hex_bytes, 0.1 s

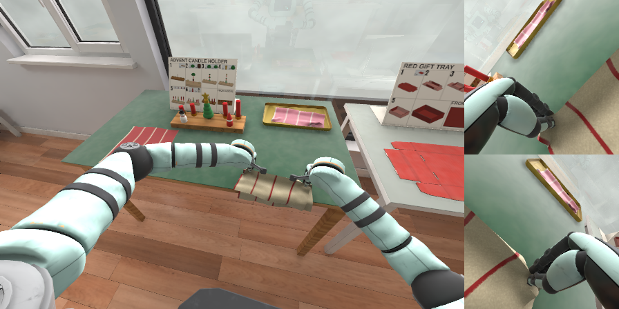R 260 555 376, 0 100 0, 34 0 94, 0, tips 12 27 105, 18 38 104, 4 40 106. L 55 555 450, 0 100 0, -34 0 -94, 0, tips 13 -31 104, 18 -40 105, 6 -39 104. Base. Head 15 38. Camera 588, -3 72 69, 100 4 0

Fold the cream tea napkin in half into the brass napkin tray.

800800800800800800FFF800800800800800800800800800800800800800800800FFF800800800800800800800800800800800800800800
